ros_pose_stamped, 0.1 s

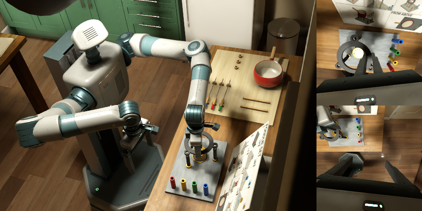R 502 -345 339, 0 0 -100, 0 -100 0, 128. L 622 -113 135, 0 0 -100, 41 -91 0, 19. Base. Camera 1125 -1001 1588, -41 54 -74, 87 48 -13
right_pose: {position: {x: 0.5017, y: -0.3448, z: 0.3394}, orientation: {x: -1.000, y: 0.000, z: 0.001, w: 0.001}}
right_gripper: {position: 0.1280}
left_pose: {position: {x: 0.6219, y: -0.1127, z: 0.1352}, orientation: {x: 0.978, y: 0.208, z: 0.001, w: 0.000}}
left_gripper: {position: 0.0193}
base: {forward: 0.0000, left: 0.0000, turn_left: 0.000}

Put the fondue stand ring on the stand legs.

right_pose: {position: {x: 0.5016, y: -0.3446, z: 0.3395}, orientation: {x: -1.000, y: 0.000, z: 0.001, w: 0.001}}
left_pose: {position: {x: 0.6212, y: -0.1126, z: 0.1271}, orientation: {x: 0.978, y: 0.208, z: 0.000, w: -0.004}}
left_gripper: {position: 0.0004}
